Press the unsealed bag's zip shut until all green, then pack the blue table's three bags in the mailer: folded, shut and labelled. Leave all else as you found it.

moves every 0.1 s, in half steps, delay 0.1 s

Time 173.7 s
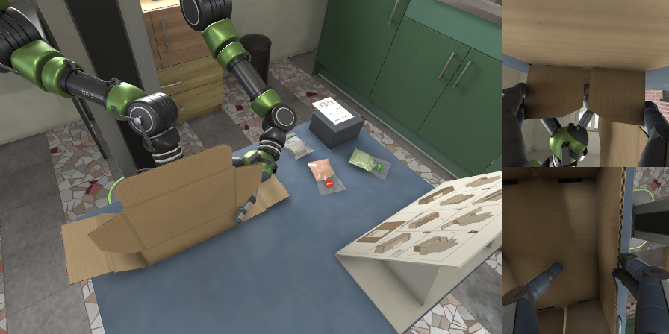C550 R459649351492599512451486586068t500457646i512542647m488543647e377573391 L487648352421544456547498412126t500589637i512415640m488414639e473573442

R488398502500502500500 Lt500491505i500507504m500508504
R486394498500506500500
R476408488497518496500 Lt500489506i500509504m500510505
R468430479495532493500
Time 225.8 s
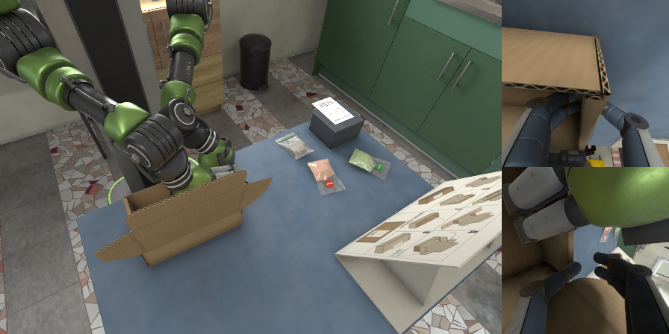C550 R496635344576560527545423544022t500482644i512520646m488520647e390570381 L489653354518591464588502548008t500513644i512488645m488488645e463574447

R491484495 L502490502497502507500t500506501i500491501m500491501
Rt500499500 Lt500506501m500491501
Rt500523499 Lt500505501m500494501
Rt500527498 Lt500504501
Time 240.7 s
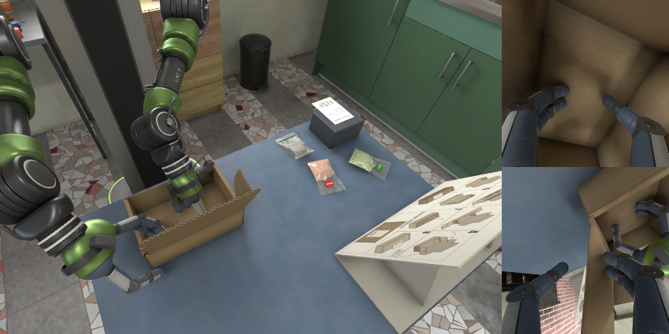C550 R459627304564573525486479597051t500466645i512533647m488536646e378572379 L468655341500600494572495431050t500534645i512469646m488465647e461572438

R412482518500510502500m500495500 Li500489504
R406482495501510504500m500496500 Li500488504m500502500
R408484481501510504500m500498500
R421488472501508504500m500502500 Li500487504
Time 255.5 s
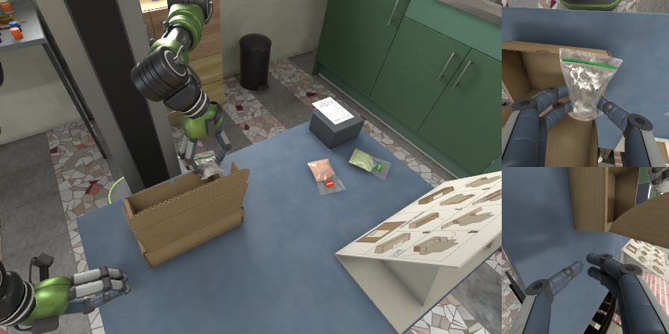C550 R443641292569562538552422533005t500489645i512510646m488510646e385562352 L477628355503597475587510549025t500519645i512473646m488482646e462574447

L405514416
L432524420
L469536424
L495548432
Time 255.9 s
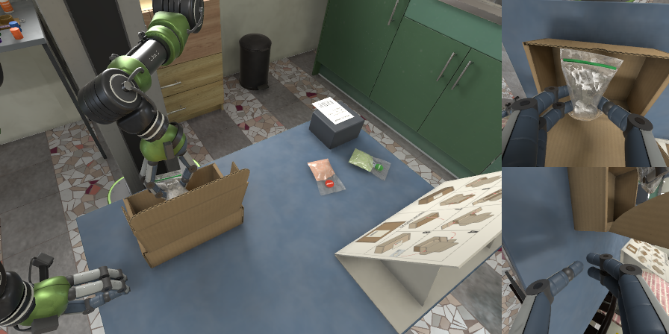C550 R442641291569562538552421533005t500489645i512510646m488510646e385562352 L460631340503597475587510549025t500519645i512473646m488482646e458571431

L508558450
L509564470498500500500
L506566489
L504568497
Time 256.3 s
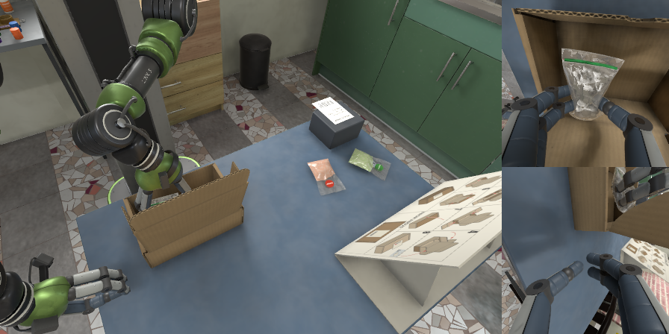C550 R443641291569562538552421533005t500489645i512510646m488510646e385562352 L459640330502597475587511549025t500519645i512473646m488482646e457567420

L502568500
L502566502
L502546502
L502524502
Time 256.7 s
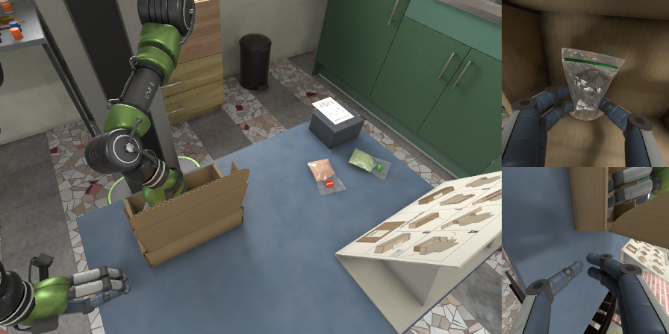C550 R442641292569562538552421533005t500489645i512510646m488510646e385562352 L460652329503597474587511549025t500519645i512473646m488482646e456566415

hold
hold
hold
hold
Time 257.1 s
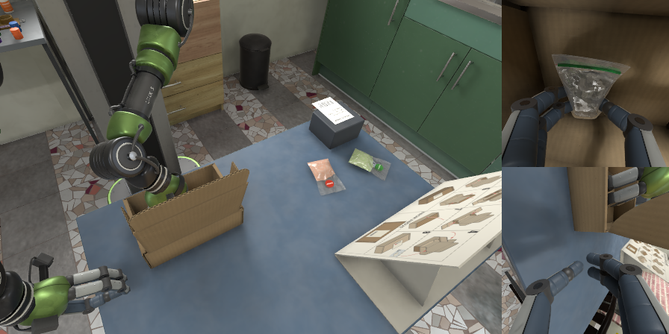C550 R442641292569562538552421533005t500489645i512510646m488510646e385562352 L460655329503597474587511549024t500519644i512473646m488482646e456565414

hold
hold
hold
hold
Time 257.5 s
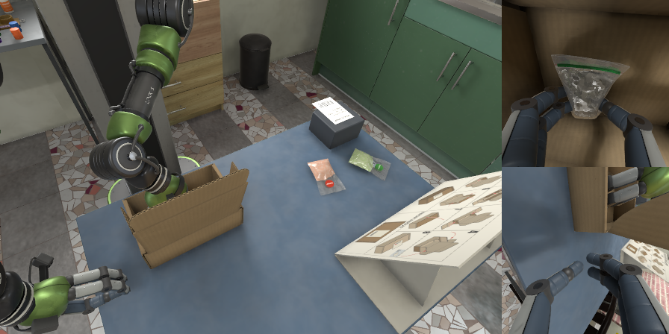C550 R442641291569562538552421533005t500489645i512510646m488510646e385562352 L460655329503597474587511549024t500518644i512473646m488482646e456565414

hold
hold
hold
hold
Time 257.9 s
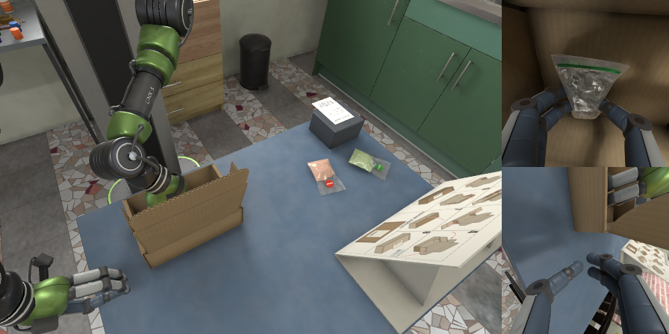C550 R442641291569562538552421533005t500489645i512510646m488510646e385562352 L460655329503597474587511549024t500518644i512473646m488482646e456565414

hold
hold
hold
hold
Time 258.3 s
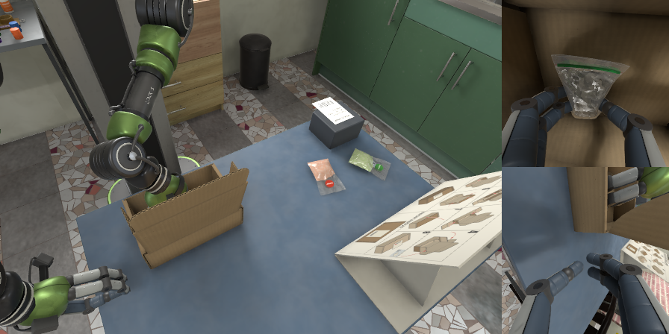C550 R442641291569562538552421533005t500489645i512510646m488510646e385562352 L460655329503597474587511549024t500518644i512473646m488482646e456565414

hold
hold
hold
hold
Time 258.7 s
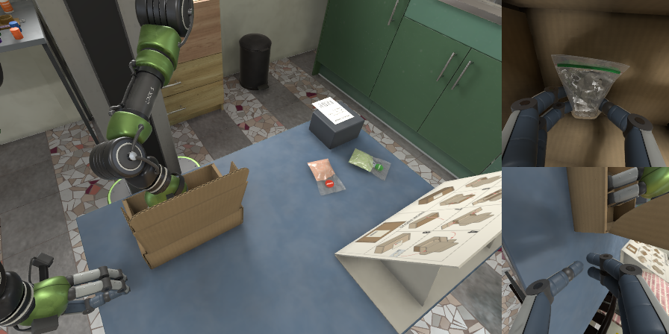C550 R442641291569562538552421533005t500489645i512510646m488510646e385562352 L460655329503597474587511549024t500518644i512473646m488482646e456565414

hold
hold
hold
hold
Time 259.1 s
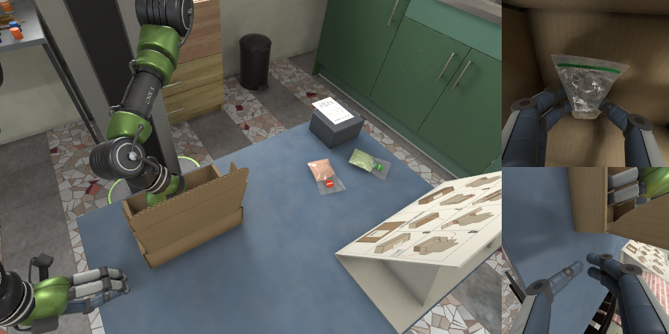C550 R442641291569562538552421533005t500489645i512510646m488510646e385562352 L460655329503597474587511549024t500518644i512473646m488482646e456565414

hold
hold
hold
Lt500502501i500499500m500499500
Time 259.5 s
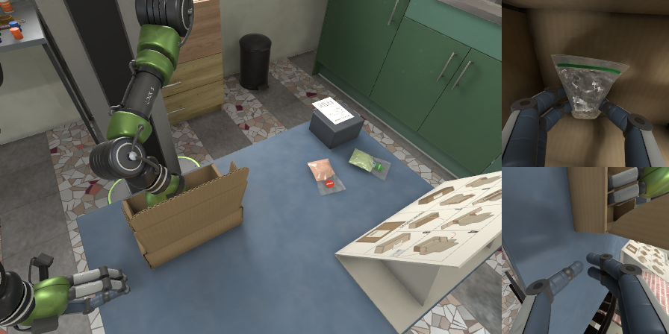C550 R442641291569562538552421533005t500489645i512510646m488510646e385562352 L460655329503597474587511549024t500518644i512473646m488482646e456565414

Lt500509502i500496501m500492501
Lt500517502i500492501m500484501
Lt500519501i500491500m500483500
Lt500519501
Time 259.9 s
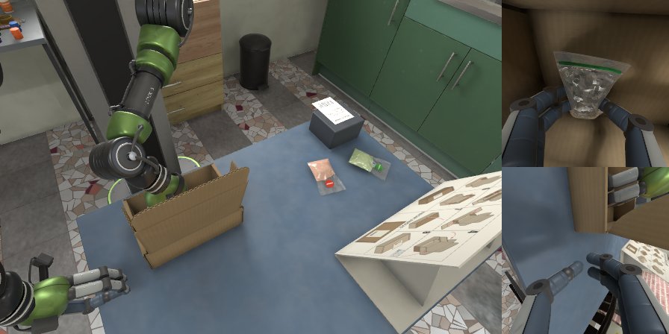C550 R442641291569562538552421533005t500489645i512510646m488510646e385562352 L460655329503597474587511549032t500522645i512470647m488475647e456565414

Lt500517500
Lt500515500
Lt500513500
Lt500511500
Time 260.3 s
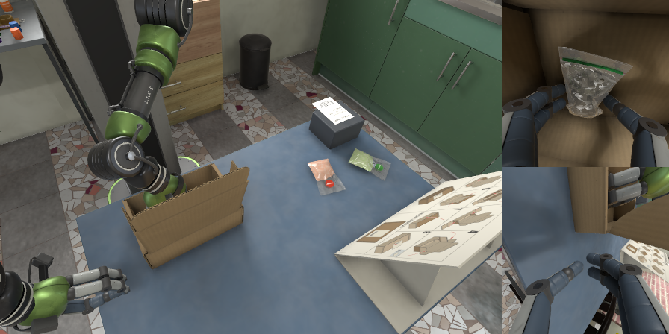C550 R442641291569562538552421533005t500489645i512510646m488510646e385562352 L460654329503597474587511549056t500537645i512463646m488464647e456565414

hold
Lt500507501
Lt500505501
L501498508t500504501
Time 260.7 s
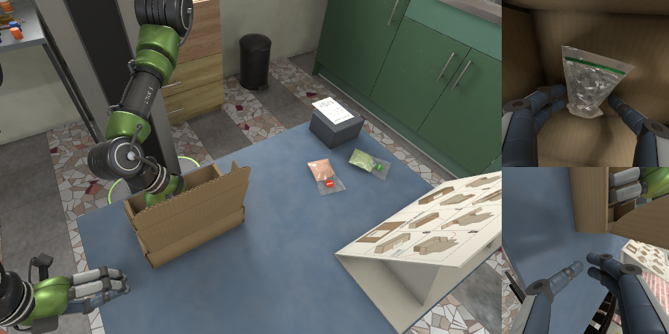C550 R442641291569562538552421533005t500489645i512510646m488510646e385562352 L460654329503597474587510549062t500542644i512463646m488463647e456565413

L501484508t500503501
L500462510t500501501
L495434517t500497501
L489412532t500494500
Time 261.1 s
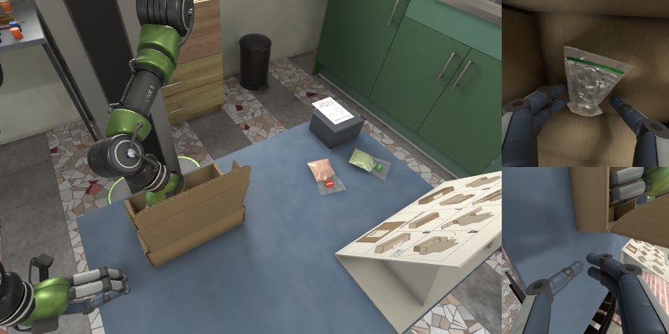C550 R443641291569562538552421533005t500489645i512510646m488510646e385562352 L460652329503597474587510549065t500545646i512463646m488463647e456566415

L484398553
L497398571502502500500t500507499i500489500m500489500
L526412587506506499500t500510500i500488500m500488500
L563436599512512498500
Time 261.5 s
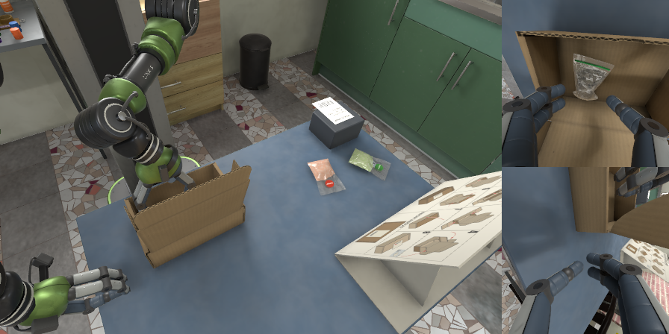C550 R442641292569562538552421533005t500489645i512510646m488510646e385562352 L458637336503597474587511549063t500541646i512461646m488462647e457570427

L598460608515514495500i500495500m500495500
L622476614517516495500
L634484614517518495500
L640490611517518495500
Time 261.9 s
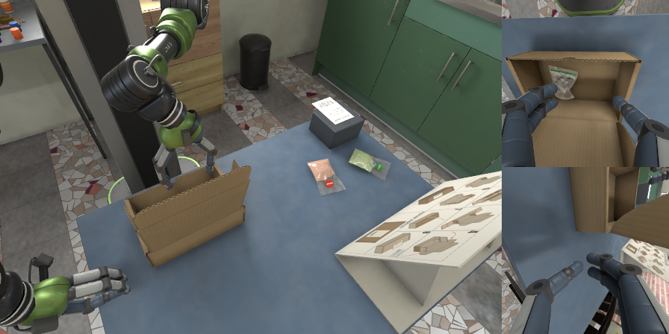C550 R443641291569562538552421533005t500489645i512510646m488510646e385562352 L471628353502598481590506543081t500550646i512451646m488452647e462573443

L644496602515516495500
L651504591513514496500
L656512578510512496500
L663518569508510497500
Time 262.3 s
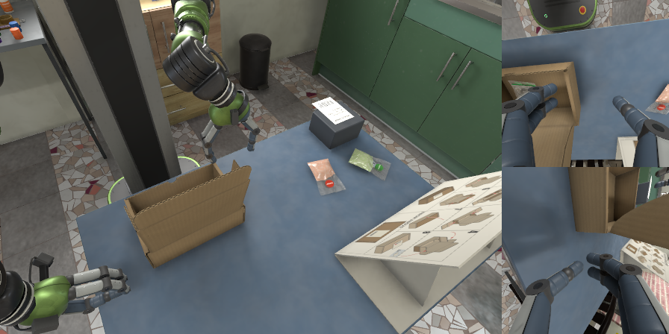C550 R443641292569562538552421533005t500489645i512510646m488510646e385562352 L495627371502599490594502534082t500550646i512451647m488451647e462574456

L666522564506510499500
L668524562506508499500
L668522562504510499500
L662522561504508499500
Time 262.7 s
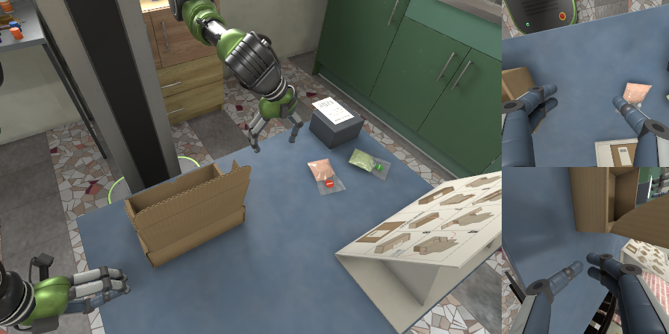C550 R443641292569562538552421533005t500489645i512510646m488510646e385562352 L522630382501600494596501528082t500550646i512451647m488451647e461574455

L653520558504508497500
L623518547504506497500
L577510528
L534504513502502498500
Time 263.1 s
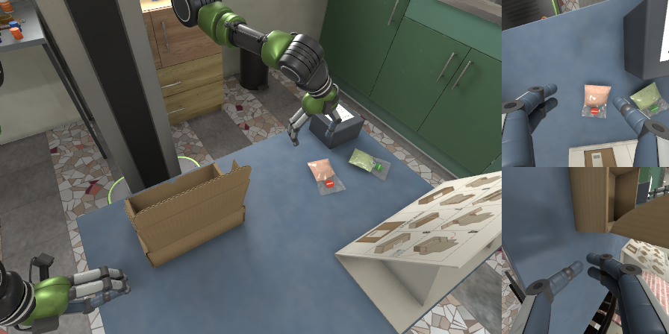C550 R443641292569562538552422533005t500489645i512510646m488510646e385562352 L548634391500600496597501524082t500550646i512451647m488451647e467574449

hold
hold
hold
hold
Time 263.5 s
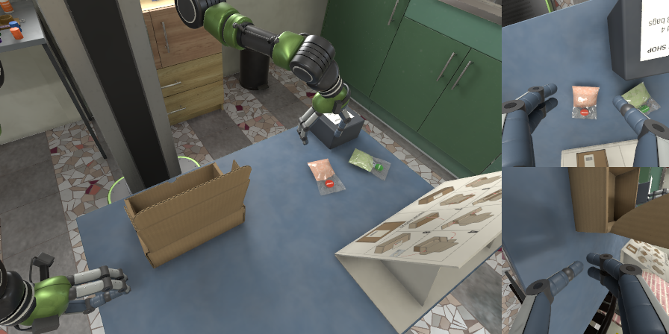C550 R443641292569562538552422533005t500489645i512510646m488510646e385562352 L552635393501600496597500523082t500550646i512451647m488451647e469573447

L509522470494496499500
L519544442487494496500
L524560425483492497500
L521564432485492496500
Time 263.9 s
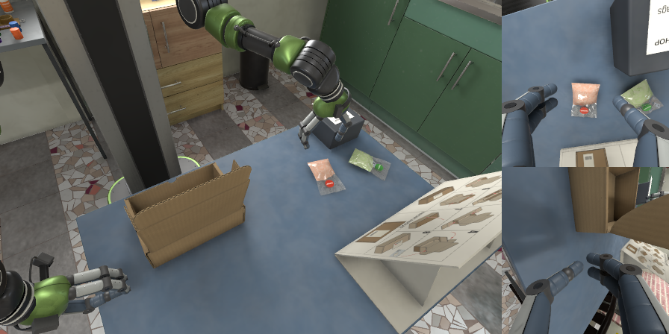C550 R443641292569562538552422533005t500489645i512510646m488510646e385562352 L554638389501600494597500524082t500550646i512451647m488451647e471573445

L513564453489494498500
L504564477t500497500i500504500m500504500
L501560494t500489500i500512500m500512500
L500554500498500498500t500489500i500512500
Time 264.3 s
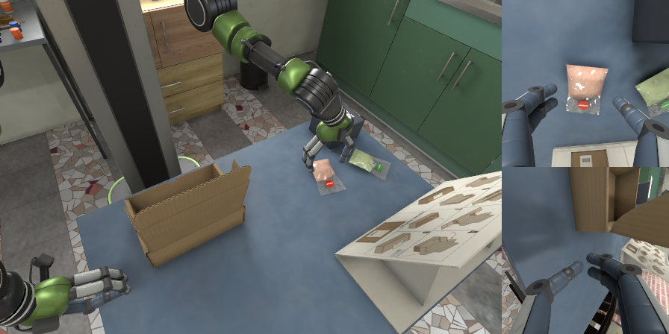C550 R443641291569562538552422533005t500489645i512510646m488510646e385562352 L557649379503599488596500528081t500549646i512452647m488452647e477572439

L500538502t500489500i500512500m500512500
Lt500488500i500512500m500512500
Lt500488500i500512501m500512500
Lt500487500m500512500
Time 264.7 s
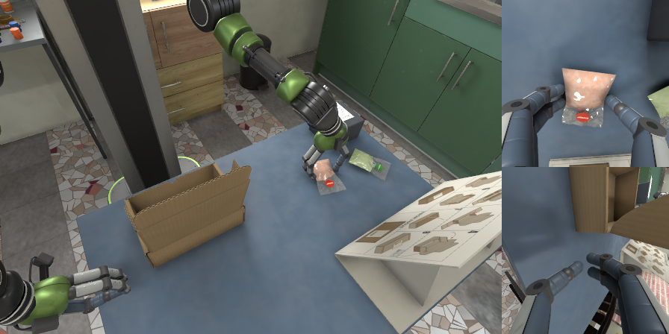C550 R443641292569562538552421533005t500489645i512510646m488510646e385562352 L557656379503599487596500528057t500537646i512462646m488465647e479571438

Lt500500499i500512500m500513499
L500508502i500512500m500512499
Li500513500m500502499
hold
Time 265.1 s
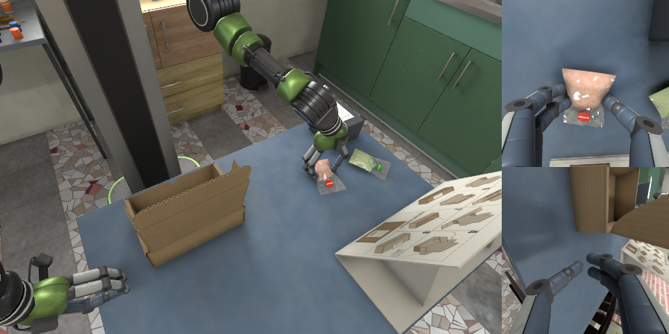C550 R442641292569562538552421533005t500489645i512510646m488510646e385562352 L556655379503599487596501528049t500535646i512464647m488473648e479571438

Lt500499500i500513500
hold
Li500513499
Lt500499500i500514499
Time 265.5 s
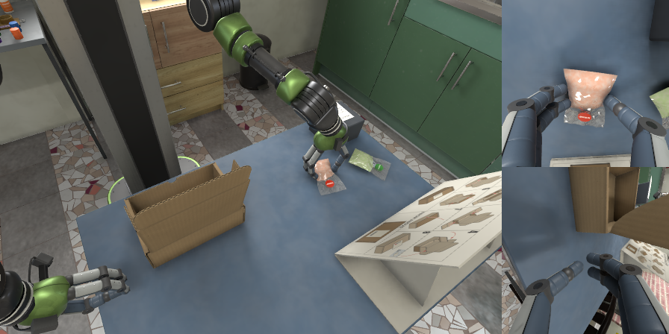C550 R442641292569562538552421533005t500489645i512510646m488510646e385562352 L556655379502599487596501528051t500537646i512466647m488472647e479571438

hold
Lt500499500
Lt500499500i500514500
hold
Lt500499500i500514499
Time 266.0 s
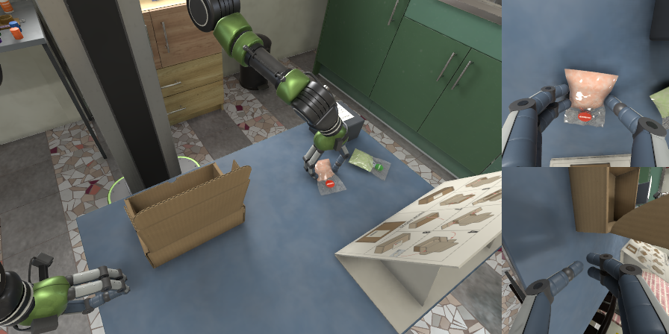C550 R442641292569562538552421533005t500489645i512510646m488510646e385562352 L556655379502599487596501528051t500538646i512468647m488472647e479571438

Lt500497499i500505498m500503499
Lt500493499i500507498m500505499
Lm500505499
hold
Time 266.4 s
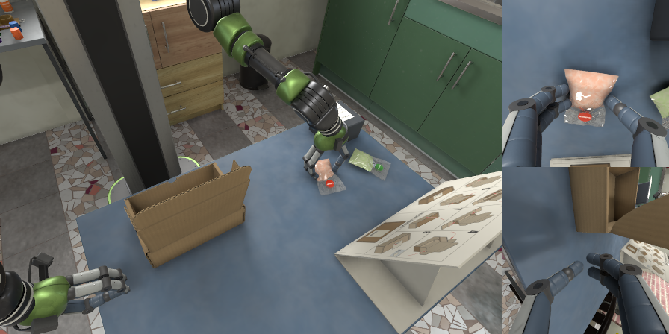C550 R442641292569562538552421533005t500489645i512510646m488510646e385562352 L556656379503599487596501528049t500537645i512468647m488473646e479571437

hold
hold
hold
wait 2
L501478504
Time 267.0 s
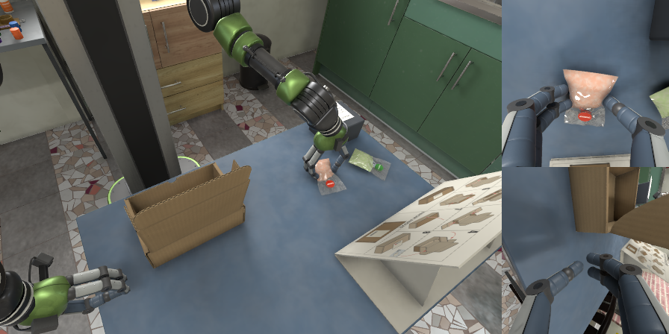C550 R442641292569562538552421533005t500489645i512510646m488510646e385562352 L556656379503599487596501528047t500535645i512467646m488474646e479571438

L501450504
L503420504t500495499i500507499m500505499
L499414504i500506499
L498436502
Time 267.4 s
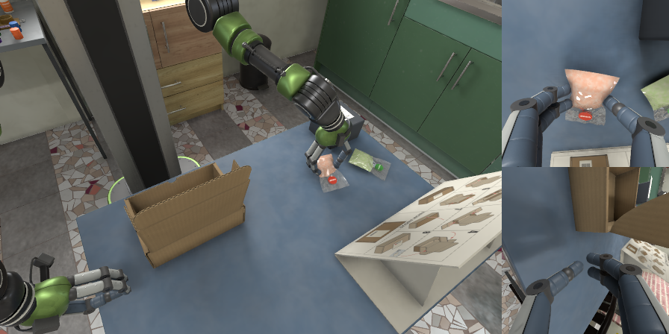C550 R443641291569562538552422533005t500489645i512510646m488510646e385562352 L557650379504599487596500528045t500534645i512471647m488474646e477572439

L496466503t500495499m500505499
Li500505499
hold
hold
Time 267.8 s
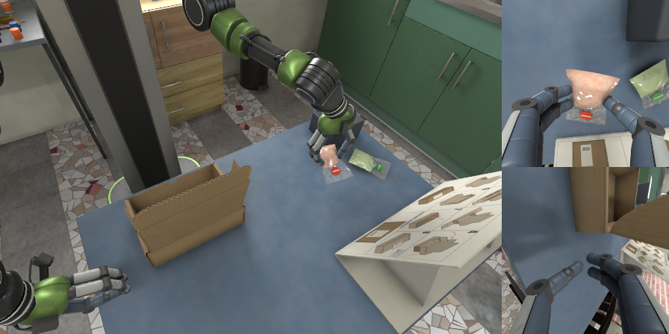C550 R443641292569562538552421533005t500489645i512510646m488510646e385562352 L557642379504599487596500528042t500533645i512473647m488476646e476572441

Li500505499
hold
L480488513
L445470533
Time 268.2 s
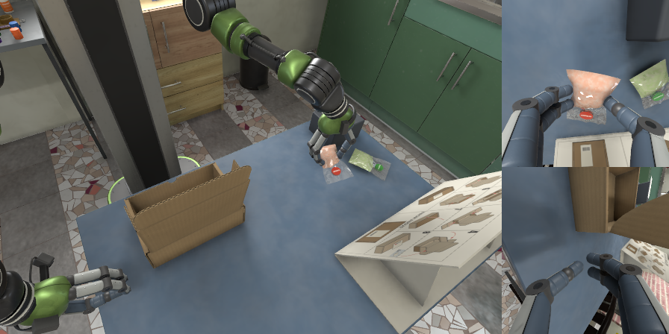C550 R443641292569562538552422533005t500489645i512510646m488510646e385562352 L557642379504599487596500528041t500533645i512474646m488476646e476572441

L412452555m500504499
L393442566
L386442561
L382448547500496500500t500495499
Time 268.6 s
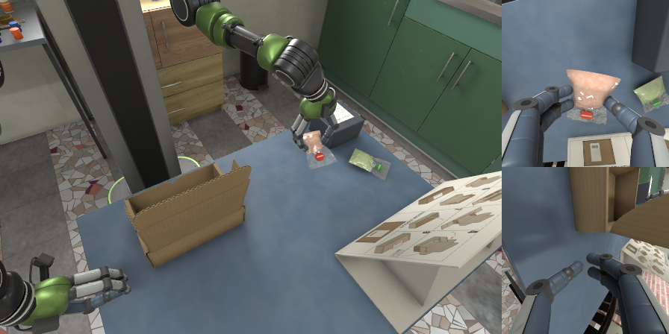C550 R443641292569562538552421533005t500489645i512510646m488510646e385562352 L543634388504599487596500528041t500533645i512474646m488477646e465574451

L376460522498492500500
L369474493498486500500
L362486464496482501500t500495500
L357494442496478501500
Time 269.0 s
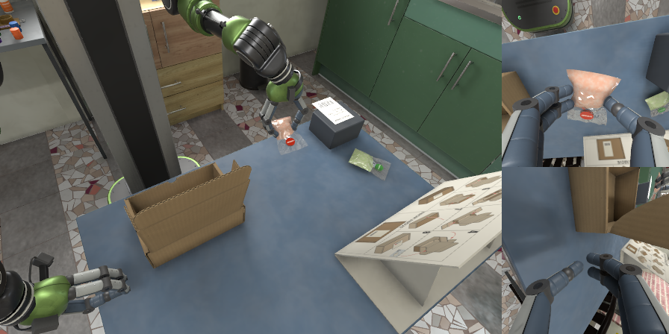C550 R443641292569562538552421533005t500489645i512510646m488510646e385562352 L522628390506599486594499533040t500532645i512474646m488477646e455573464

L353498431496476499500
L352500425494474499500i500505499m500504499
L355502420496478499500
L363504415496482501500
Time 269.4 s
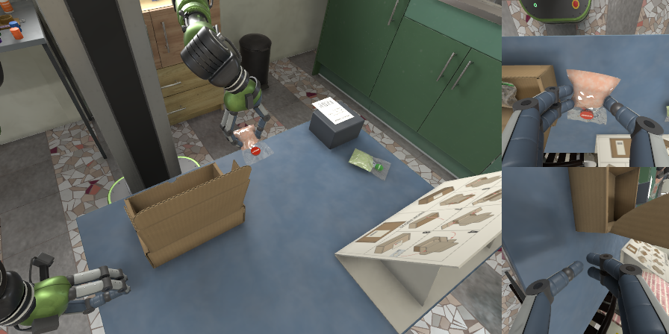C550 R443641292569562538552422533005t500489645i512510646m488510646e385562352 L498627379509598484589499546039t500532645i512474646m488477646e460573466

L372508411498488502500m500504499
L384512407t500495499
L408520408
L439528409
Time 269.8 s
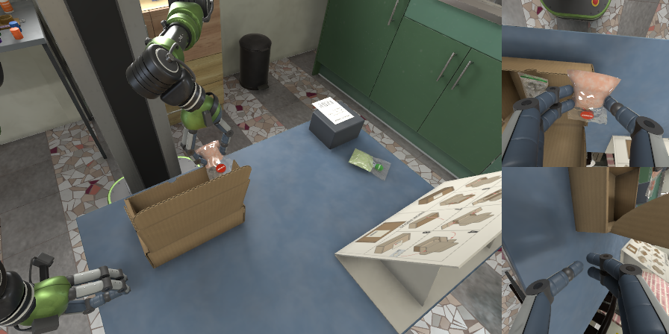C550 R443641292569562538552422533005t500489645i512510646m488510646e385562352 L477629364511598484586499552039t500532645i512474646m488477646e462574453

L472540417
L496550428
L508558448498500500500
L509562470i500505499
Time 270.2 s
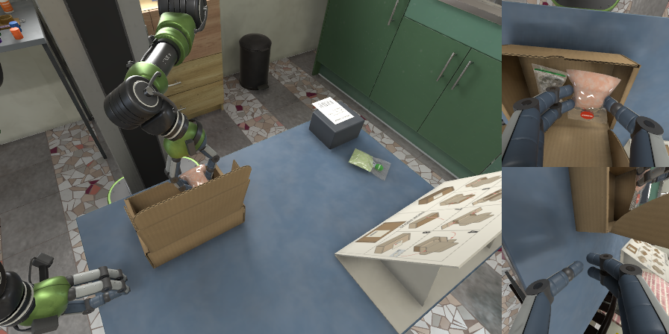C550 R443641291569562538552421533005t500489645i512510646m488510646e385562352 L472636350510598484586500552038t500531645i512474646m488477646e461572437

L506566489
L504568497
L502566500m500504499
L500562500
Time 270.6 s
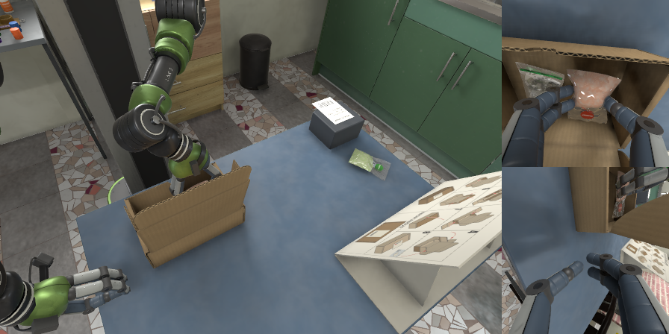C550 R443641292569562538552421533005t500489645i512510646m488510646e385562352 L473647347510598484586500552038t500531645i512475646m488478646e460571431

L500546500
L500528502
Lt500496500
Lt500497500i500503500m500503500
